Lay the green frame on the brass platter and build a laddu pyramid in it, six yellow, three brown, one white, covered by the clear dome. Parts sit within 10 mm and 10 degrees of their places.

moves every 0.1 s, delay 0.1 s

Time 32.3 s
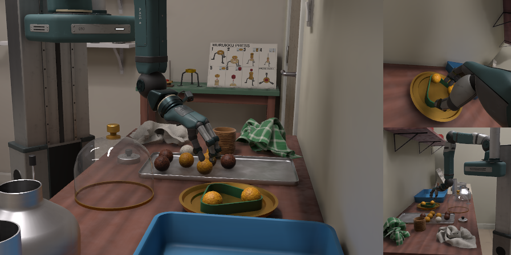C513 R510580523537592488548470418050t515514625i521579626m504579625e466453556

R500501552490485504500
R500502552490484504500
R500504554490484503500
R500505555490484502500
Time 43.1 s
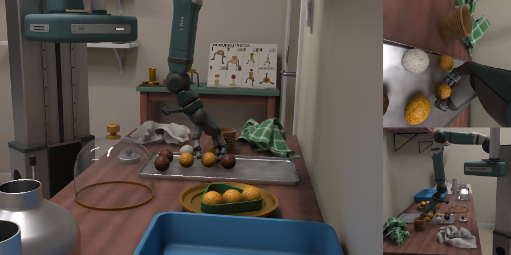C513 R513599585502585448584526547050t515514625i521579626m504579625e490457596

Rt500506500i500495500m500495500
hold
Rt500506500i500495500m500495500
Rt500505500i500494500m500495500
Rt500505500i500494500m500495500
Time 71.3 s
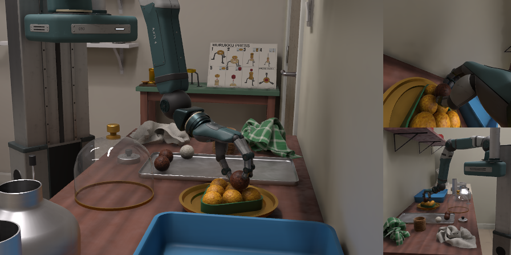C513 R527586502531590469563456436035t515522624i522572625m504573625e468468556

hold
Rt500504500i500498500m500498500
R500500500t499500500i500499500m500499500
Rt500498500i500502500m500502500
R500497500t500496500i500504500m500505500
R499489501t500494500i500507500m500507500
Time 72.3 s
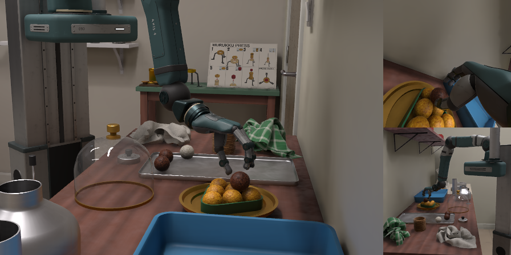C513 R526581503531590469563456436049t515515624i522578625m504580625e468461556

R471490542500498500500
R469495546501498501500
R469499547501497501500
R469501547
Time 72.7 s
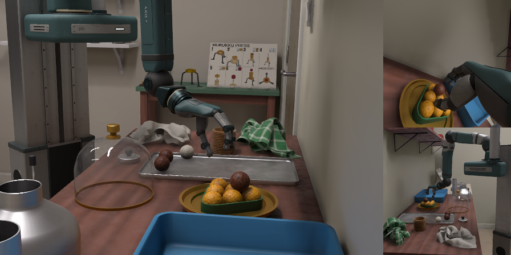C513 R516574518532590469564456438050t515515624i522579625m504580625e468452559

R468503547500497500500
R469504547500497500500
R469506547501496501500
R469508546501496501500
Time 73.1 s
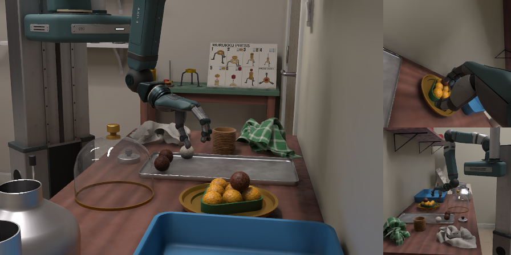C513 R501575539533590471567456440050t515515624i522579625m504580625e471452561

R469509546501496500500
R470511546500495500500
R470512545500495500500
R472515541500495500500
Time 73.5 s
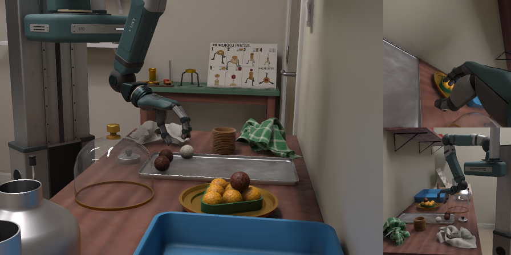C513 R489578558534590474571457444050t515514624i522579625m504580625e475461564

R476517535501495500500
R485517524
R492514512500498500500
R497509504
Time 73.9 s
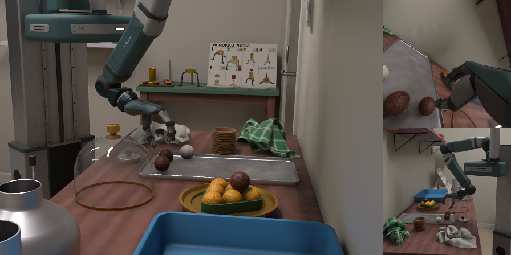C513 R479584572535591476574458448050t515514624i522579625m504580625e479476568

hold
hold
hold
R501509500
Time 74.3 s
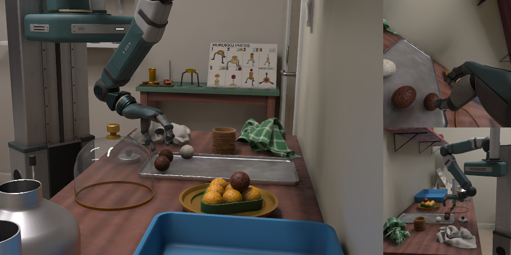C513 R478587574535590476575457449050t515514624i522579625m504580625e479479568

R501519500
R500524500
R500523500
R500518500
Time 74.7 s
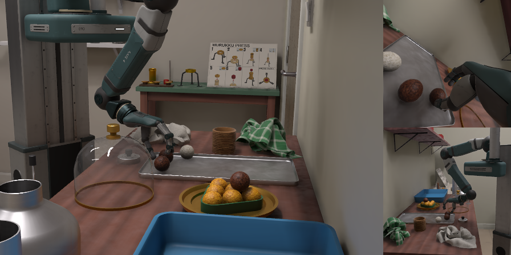C513 R478594574535590476575457449050t515514624i522579625m504580625e478485569

R500511500
R500505500
hold
hold
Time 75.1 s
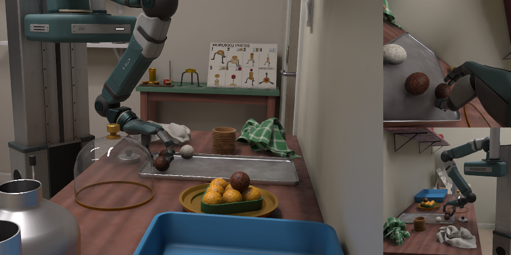C513 R478598574535590476575457449050t515514624i522579625m504580625e478490569

hold
Rt500506500i499495500m500495500
hold
Rm500495500
Rt500504500i500496500m500495500
Rt500504500i500496500m500495500
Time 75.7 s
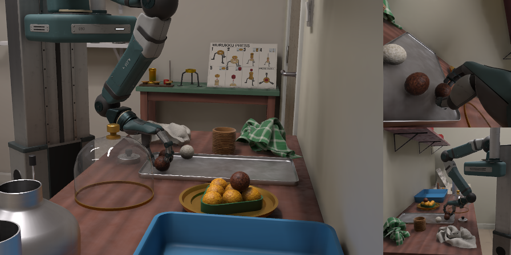C513 R478598574535591476575457449040t515519624i521574625m504574625e478490569

Rt500499500m501500500
Rt500503499i500499500m500499499
Rt500508499i500498500m500498499
R500495500
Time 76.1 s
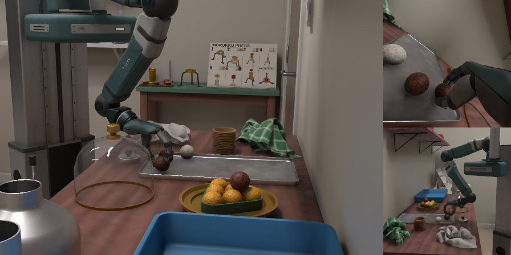C513 R478598574535590476575457449038t515520624i521573625m504573625e478489569

R500485499t501509499i500496500m500497500
R505476491500502500500i500495499m500496499
R513471479500503500500i500494499m500495499
R521471467500505500500
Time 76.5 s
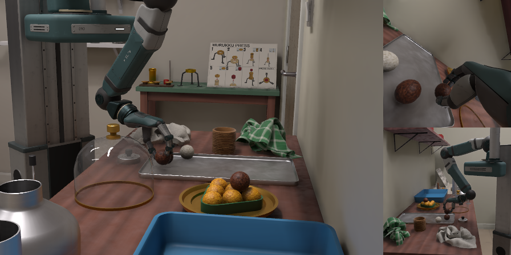C513 R480592571535590476574457448036t515521624i521572625m504573625e478484568

R526473459500505500500t500508498
R528478456500505500500
R528481454500505500500
R528483453499505499500
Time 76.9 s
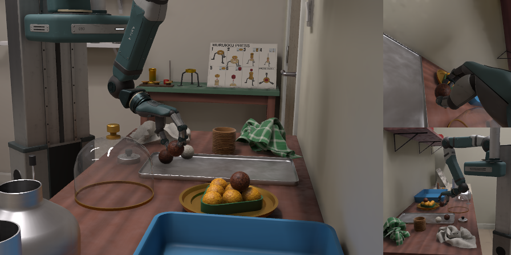C513 R489582557533591474571458443035t515521624i521572625m504572625e475465563

R529485453499505499500
R529488453500504500500
R529490452500504500500
R529491452499503500500
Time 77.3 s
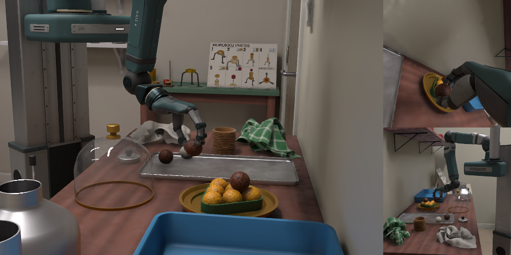C513 R502576535532590471566457439035t515521624i521571625m504572625e470454560

R529493452499503499500
R528497454499503499500
R525503459500502500500
R518508469500502500500
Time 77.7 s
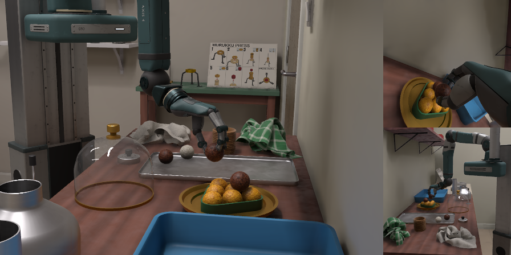C513 R513574518531590469564456437035t515521624i521571625m504572625e467452558

R509512484
R502512495
hold
hold
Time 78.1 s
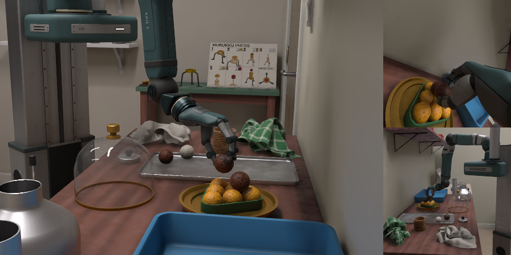C513 R518579510531590469563456435035t515521624i521571625m504572625e467457556

R500500500
hold
R500504500
R500509501
R500514501
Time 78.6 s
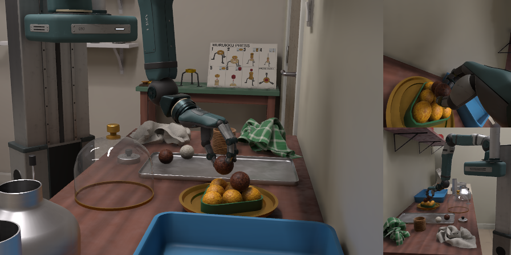C513 R518580510531590469563456435035t515521624i521571625m504572625e467458556

R499515500
R499512500
R500508500
R500505500
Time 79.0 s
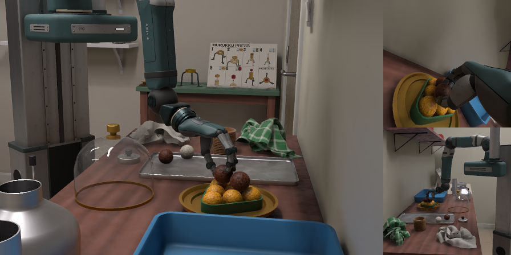C513 R518585510531590469563456435035t515521624i521571625m504572625e468464556

R500502500
hold
hold
R500500500t500504500i500498500m500498500
R500501500t500501500i500500501m500499500
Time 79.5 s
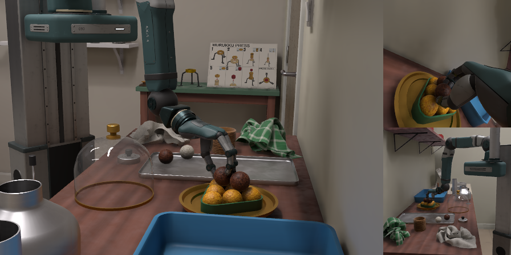C513 R518586510531590469563456435035t515521624i521571625m504572625e468465556

R500500500t500498500i500502500m500502500
R500497500t500496500i500504500m500504500
R499488501t500493500i500507500m500507500
R498480503t500495500i500506500
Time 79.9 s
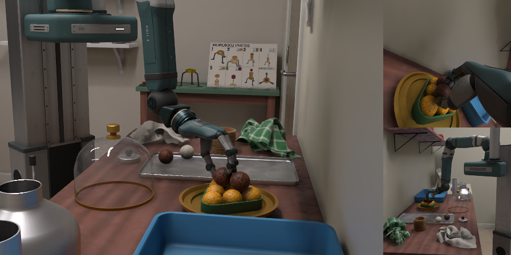C513 R518585510531590469563456435041t515518624i521575626m504575626e468465556

R493476515500499500500
R487478529500498500500
R481484542500497501500
R477491549500496501500
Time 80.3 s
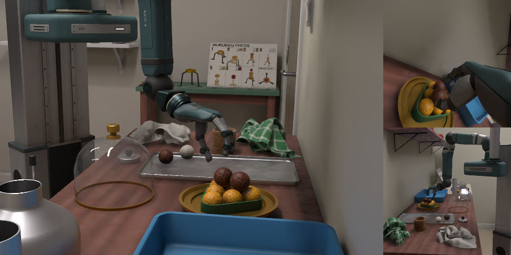C513 R514576518532590469564456437050t515514624i521580626m503580626e468455557

R476496552500495500500
R476499552500495500500
R476502553501495500500
R476503553501494501500
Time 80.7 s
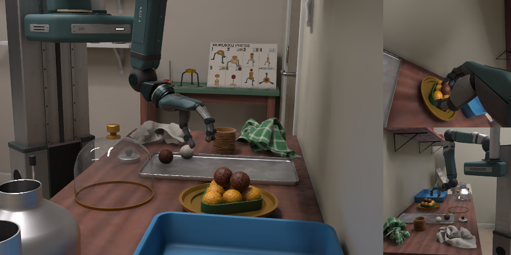C513 R504574539533590471568456441050t515514624i521580626m503580626e471451562

R476504553500493501500
R476506553500493500500
R476508553501492500500
R476509552501491500500
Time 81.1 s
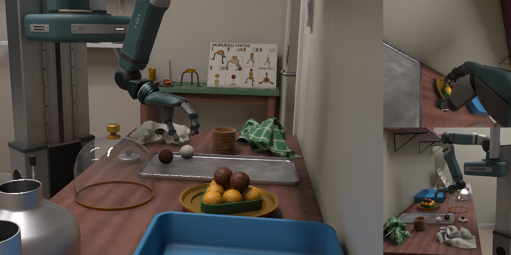C513 R494576561535590475574457448050t515514624i521580626m503580626e476456567

R476510552500490501500
R477512551500489500500
R479515547501489500500
R482517541501490500500
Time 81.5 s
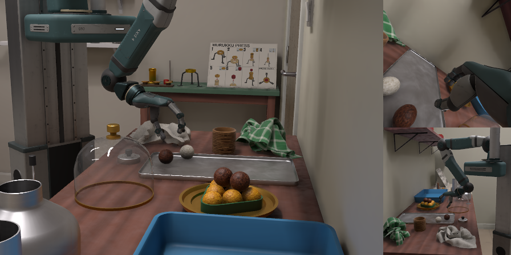C513 R486579579537590479580457457050t515514624i521580626m503580626e484469576

R487517527501493500500
R493515514500496500500
R498509505
R500503502
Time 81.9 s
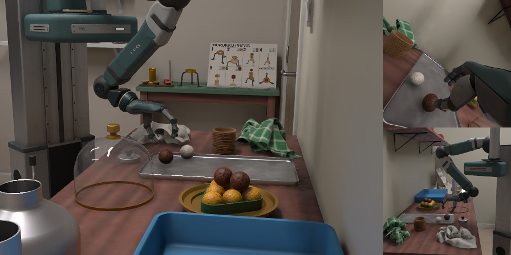C513 R480587591539591484584458466050t515514624i521580626m503580626e487483584

hold
hold
R500509500
R500519500
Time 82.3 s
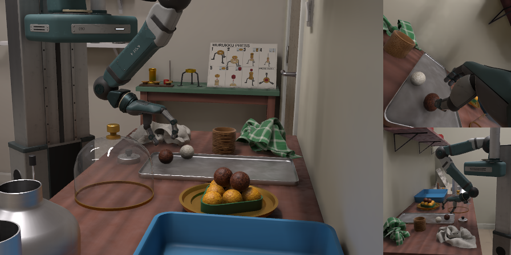C513 R480587592539591484584458466050t515514624i521580626m503580626e487483585

R500524500
R500523500
R500518500
R500511500
